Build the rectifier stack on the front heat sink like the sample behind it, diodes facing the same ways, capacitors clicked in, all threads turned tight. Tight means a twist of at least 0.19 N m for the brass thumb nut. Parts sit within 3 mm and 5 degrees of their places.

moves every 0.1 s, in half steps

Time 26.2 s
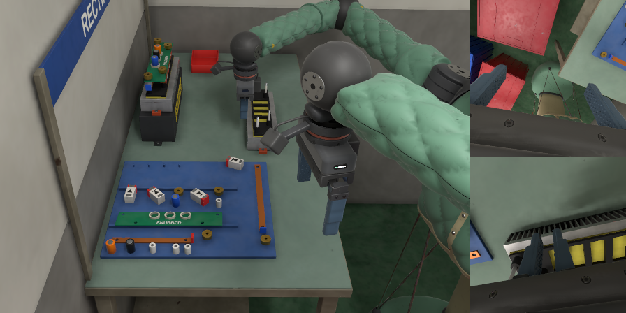C538 R507700564500600500499500600016e593654659 L534629393500600500478500598110e621594304

R419496411501502502540e375452441
R416494410501502502500e376456434
R415496406e378462427
R416496408498502501500e384468420
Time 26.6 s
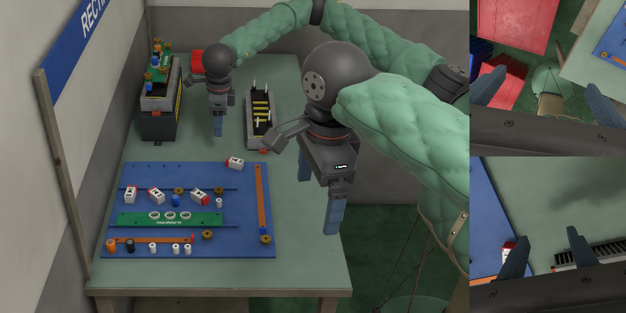C538 R488700545500600500500500600056e569645647 L534628393500600500478500598110e621594304

R416496408e392474419
R417498412501502502500e396480413
R416496408501502502500e401478409
R416494408e405480403
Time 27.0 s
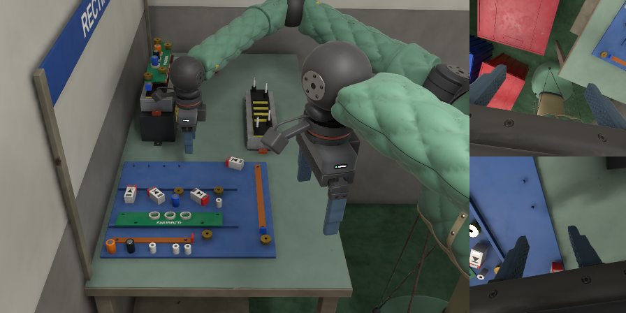C538 R470700525500600500502500600056e548640629 L534629393500600500478500598110e621594304

R416494410500502500500e411488401
R417496412e416492397
R416498410499502503500e421492393
R417496412499502503500
